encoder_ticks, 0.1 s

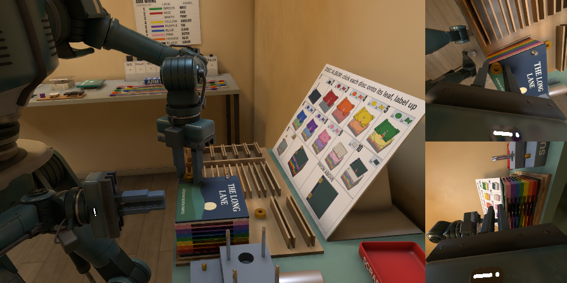R joints 30 31 -101 115 111 76 4, 356 -7 108, 93 36 1, 5 -10 -99, 8. L joints 58 33 -74 114 64 -98 149, 375 99 106, 0 0 -100, 96 -27 0, 32. Torso joints 404. Base. Camera 603 -435 421, -28 88 -39, 96 29 -5
2390,2402,894,3352,3311,2908,2098,8,2704,2428,1211,3350,2781,932,3748,32,404,0,0,2048

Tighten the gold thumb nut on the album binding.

2390,2402,894,3353,3311,2908,2098,9,2705,2428,1210,3350,2781,932,3812,0,404,0,0,2048
